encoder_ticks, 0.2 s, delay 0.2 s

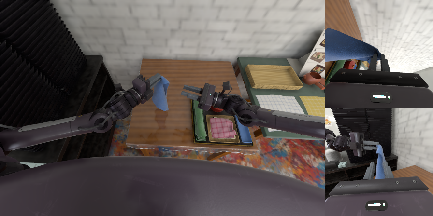R joints 70 63 -116 104 29 34 -113, 481 -80 974, 31 95 0, 95 -31 0, 26. L joints 35 59 -77 124 26 -18 -42, 512 45 1013, 81 -58 -10, 8 -6 100, 10. Torso joints 739. Base. Head 3 60. Camera 122 3 1433, 50 3 -87, 5 -100 0
2839,2763,726,3230,2382,2432,768,26,2448,2717,1170,3463,2347,1838,1567,10,739,0,0,2048,2081,2730

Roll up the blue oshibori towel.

2843,2769,726,3224,2377,2454,772,26,2528,2816,1223,3500,2176,1927,1711,8,739,0,0,2048,2081,2730
